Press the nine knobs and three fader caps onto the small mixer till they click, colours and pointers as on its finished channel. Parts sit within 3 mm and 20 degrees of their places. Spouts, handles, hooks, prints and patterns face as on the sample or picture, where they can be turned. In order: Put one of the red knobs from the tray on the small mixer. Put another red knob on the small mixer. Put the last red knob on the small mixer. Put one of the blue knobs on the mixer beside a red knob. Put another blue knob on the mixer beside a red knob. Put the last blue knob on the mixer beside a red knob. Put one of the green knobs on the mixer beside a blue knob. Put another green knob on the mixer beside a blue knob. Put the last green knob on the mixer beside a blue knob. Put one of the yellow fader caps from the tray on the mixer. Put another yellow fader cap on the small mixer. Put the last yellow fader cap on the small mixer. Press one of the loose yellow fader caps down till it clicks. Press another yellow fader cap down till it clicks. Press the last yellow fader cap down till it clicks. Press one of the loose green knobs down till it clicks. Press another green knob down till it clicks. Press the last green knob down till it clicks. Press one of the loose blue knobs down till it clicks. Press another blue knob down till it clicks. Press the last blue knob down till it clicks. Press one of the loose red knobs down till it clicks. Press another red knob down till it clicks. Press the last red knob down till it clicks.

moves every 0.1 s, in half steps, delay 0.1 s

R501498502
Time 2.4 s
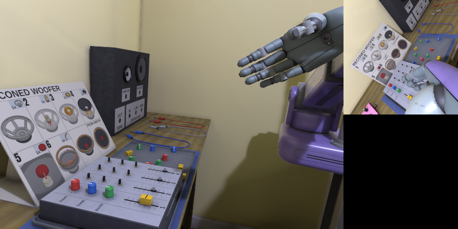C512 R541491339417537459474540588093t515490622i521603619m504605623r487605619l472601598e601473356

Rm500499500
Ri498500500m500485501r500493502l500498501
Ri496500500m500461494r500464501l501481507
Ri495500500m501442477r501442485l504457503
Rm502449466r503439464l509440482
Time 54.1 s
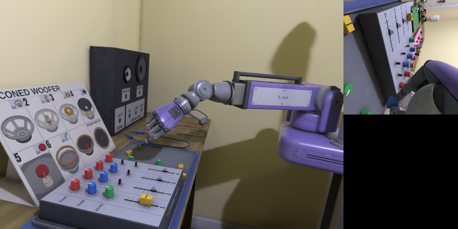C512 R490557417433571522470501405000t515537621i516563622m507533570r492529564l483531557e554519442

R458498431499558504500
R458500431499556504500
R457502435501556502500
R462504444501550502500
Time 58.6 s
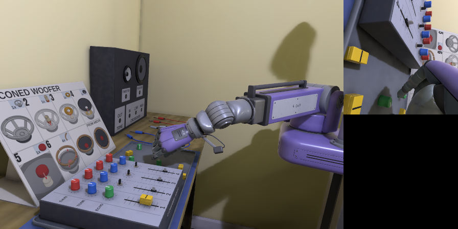C512 R501571420460572557419502442014t515525622i515571623m506536586r492531578l482532570e563529423

hold
R501510502t500502500
R501522502t500506500i500497500
R501526502t500509501i500493500
R502522501t500509500i501491499
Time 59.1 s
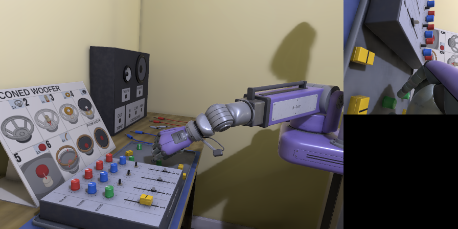C512 R501574420460572557419502442007t515530622i515568623m506536586r492531578l482532570e563532423

Rt500503500i501491499
Rt500503500i500499500
R500500500t501504498
Rt502512496i501494499m501499497r500499496l501499498
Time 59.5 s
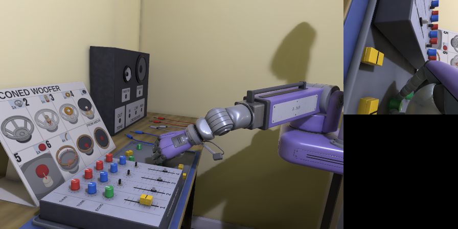C512 R501576420460572557419502442001t515534622i516564622m506536586r492531578l482532570e563533423

Rt502517493i502485496m501498496l501499496
R501498502i503483495m501498496r500499496l502499496
R501494502t502518493i503480494m500498496r500499496l502499496
R500484500m500498496r500499496l501500496
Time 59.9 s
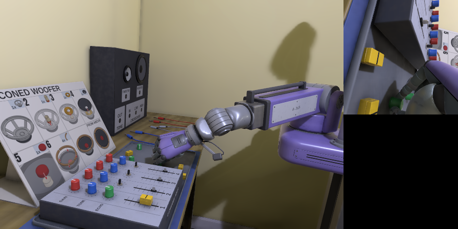C512 R501576420460572557419502442000t515536621i516562622m507534582r492530574l483531565e563533423

R498462494500496500500i502482495m500499496r500499496l501499496
R495442483498488501500m500499496r500499496l501499496
R485434461498472501500m500499496r500499496l501500496
R477438438498458501500i503481494m500499496r500499496
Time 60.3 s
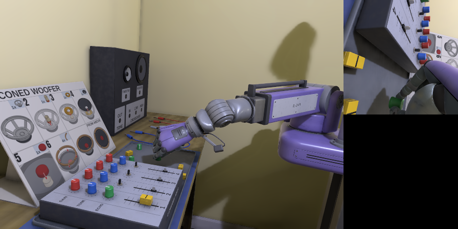C512 R500566416456572553424501435000t515537621i516563622m507532577r492529570l484530560e563525422

R471450425499450502500m500499496r500499496
R470464421499446502500m500500496r500500496l500501499
R468474420499444502500
R466482420498444501500
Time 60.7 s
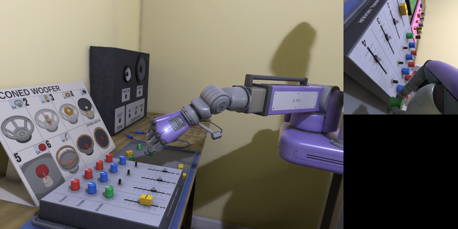C512 R493558399439572534452501412000t515536621i516563622m507532572r492528566l484531557e556519421

R465488418496444501500m500501498r500500497
R465492418496444501500
R465496418496444501500
R464502421496444501500
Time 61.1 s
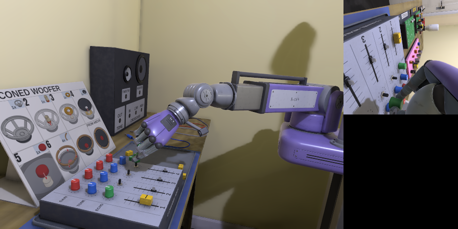C512 R486557381431572508488500401000t515536621i516563622m507533570r492528565l484531557e543518417

R469508432496452501500
R476510449496462499500
R488510472498478499500
R497508490
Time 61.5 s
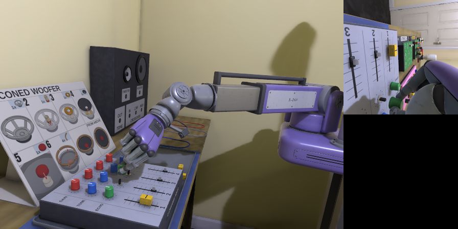C512 R481558370431572489514498401000t515536621i516563622m507533570r492528565l484531557e531520414

R502504499
hold
R501500502
hold
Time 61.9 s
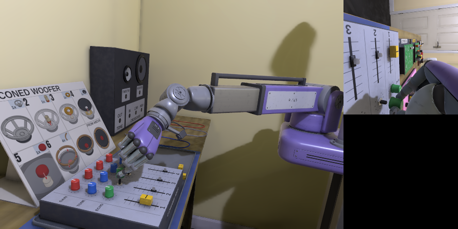C512 R481559369432572488515498401000t515536621i516563622m507533570r492528565l484531557e531521414

hold
R501500502502498501500
R501504502507496502500
R501506502
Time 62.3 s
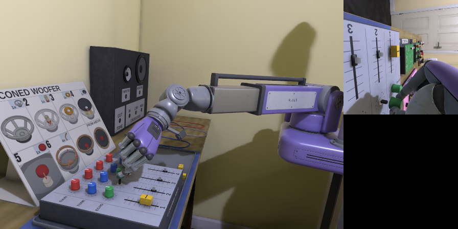C512 R481560369431572489516500401000t515536621i516563622m507533570r492528565l484531557e531521414

R501508502
R502508501
R502508501
R502504501
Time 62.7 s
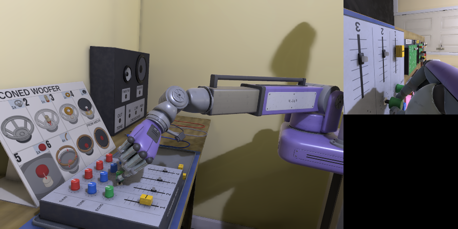C512 R481562369431572489517501401000t515536621i516563622m507533570r492528565l484531557e530522414

hold
R501498502
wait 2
R501504502t501509497i501490498r500500499l500499500
R502508501t499500500i500499500r500500499l499500500
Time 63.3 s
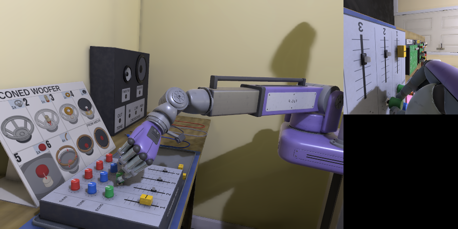C512 R481563370431572489517501401000t515536621i516563622m507533570r492528565l483531557e530523414

R502506501t500499500i500501500r499500500l500501500
Rr500500501l501501500
Rt501500500i500501500r500500501
Rt500499500i500501500r501500500
